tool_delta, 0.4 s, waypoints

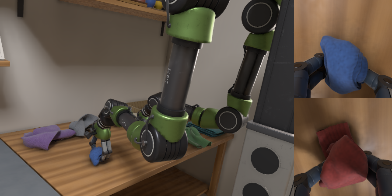R 42 515 1224, 0 100 0, 68 0 -74, 26, tips 0 -22 145, 12 21 147, -12 22 147. L -132 515 1004, 0 100 0, -74 0 67, 17, tips 0 16 142, 12 -19 144, -12 -17 144. Base. Camera 533, 3 23 97, 99 -13 0

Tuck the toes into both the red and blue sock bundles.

R501500486500500500499t500501500i500500500m500500500 L500500486500500500505t500503502i500499501m500499501 B500500500
